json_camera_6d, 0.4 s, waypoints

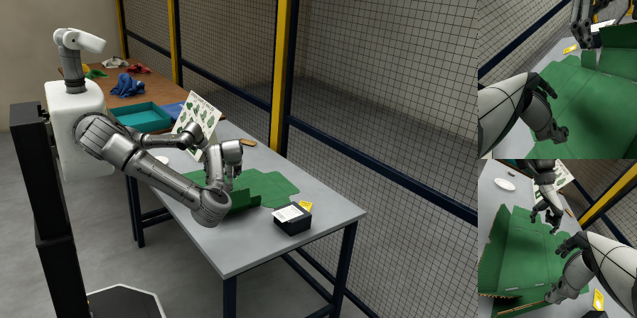R -33 94 1709, -2 88 47, 12 -46 88, 84, tips 10 1 134, 25 101 136, 7 101 135, -11 43 71. L -106 65 1895, 0 91 41, -100 3 -8, 45, tips 12 -10 132, 16 -95 135, 7 -47 81, -11 -43 71. Base. Camera 1063, 2 -88 -48
{"right": {"position": [-0.033, 0.094, 1.709], "rotation": [-0.993, -0.073, 0.093, 0.116, -0.462, 0.879], "gripper": 0.084, "thumb": [0.010, 0.001, 0.134], "index": [0.025, 0.101, 0.136], "middle": [0.007, 0.101, 0.135], "ring": [-0.011, 0.043, 0.071]}, "left": {"position": [-0.106, 0.065, 1.895], "rotation": [0.084, 0.410, -0.908, -0.996, 0.034, -0.077], "gripper": 0.045, "thumb": [0.012, -0.010, 0.132], "index": [0.016, -0.095, 0.135], "middle": [0.007, -0.047, 0.081], "ring": [-0.011, -0.043, 0.071]}, "base": [0.000, 0.000, 0.000]}

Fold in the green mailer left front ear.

{"right": {"position": [-0.060, 0.079, 1.746], "rotation": [-0.912, -0.207, 0.355, 0.410, -0.436, 0.801], "gripper": 0.082, "thumb": [0.011, 0.002, 0.134], "index": [0.025, 0.101, 0.136], "middle": [0.007, 0.099, 0.135], "ring": [-0.011, 0.043, 0.071]}, "left": {"position": [-0.178, 0.058, 1.897], "rotation": [0.173, 0.433, -0.885, -0.985, 0.100, -0.143], "gripper": 0.023, "thumb": [0.016, -0.025, 0.122], "index": [0.017, -0.078, 0.123], "middle": [0.007, -0.047, 0.081], "ring": [-0.011, -0.043, 0.071]}, "base": [0.000, 0.000, 0.000]}
